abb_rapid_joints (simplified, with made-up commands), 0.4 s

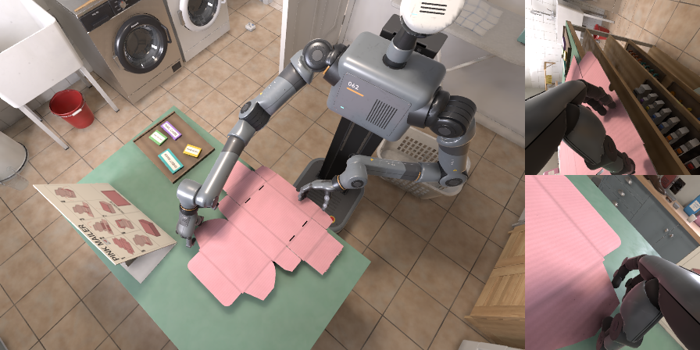R joints 46 31 -28 50 47 -55 1, 736 -300 44, -10 1 -99, 98 19 -10, 28, tips 17 16 108, 27 77 109, 6 44 75, -13 40 67. L joints -9 34 -59 127 -5 -49 -38, 355 5 12, 61 9 -79, 1 99 11, 80, tips 17 2 124, 28 -94 125, 6 -95 125, -17 -96 121. Torso joints 757. Base. Camera 799 70 1124, -34 -25 -91, -58 81 -1
T_ROB_R: MoveAbsJ [46.0,30.5,-28.4,50.3,46.9,-54.9,0.8], v10, fine, tool0;
T_ROB_R: g_MoveTo 28.5;
T_ROB_R: Set_thumb [17.0,15.6,107.7];
T_ROB_R: Set_index [26.7,77.2,109.5];
T_ROB_R: Set_middle [5.6,43.9,75.0];
T_ROB_R: Set_ring [-13.1,40.2,66.6];
T_ROB_L: MoveAbsJ [-9.1,33.9,-59.3,126.7,-5.0,-48.7,-38.1], v10, fine, tool0;
T_ROB_L: g_MoveTo 79.9;
T_ROB_L: Set_thumb [17.0,1.8,123.8];
T_ROB_L: Set_index [27.9,-94.5,124.6];
T_ROB_L: Set_middle [5.6,-94.8,124.5];
T_ROB_L: Set_ring [-17.0,-95.5,121.0];
Set_torso [756.6];
Set_base [0.0,0.0,0.0];

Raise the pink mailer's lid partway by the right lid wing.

T_ROB_R: MoveAbsJ [38.5,33.2,-27.1,62.4,43.8,-57.3,5.4], v150, fine, tool0;
T_ROB_R: g_MoveTo 28.7;
T_ROB_R: Set_thumb [16.9,15.3,107.7];
T_ROB_R: Set_index [26.3,77.3,109.4];
T_ROB_R: Set_middle [5.6,43.9,74.8];
T_ROB_R: Set_ring [-13.1,40.4,65.8];
T_ROB_L: MoveAbsJ [-8.7,34.1,-59.4,128.0,-4.8,-50.7,-38.1], v20, fine, tool0;
T_ROB_L: g_MoveTo 79.8;
T_ROB_L: Set_thumb [17.0,1.9,123.8];
T_ROB_L: Set_index [27.9,-94.9,124.6];
T_ROB_L: Set_middle [5.6,-94.7,124.6];
T_ROB_L: Set_ring [-17.3,-96.0,121.0];
Set_base [-0.2,0.0,0.0];
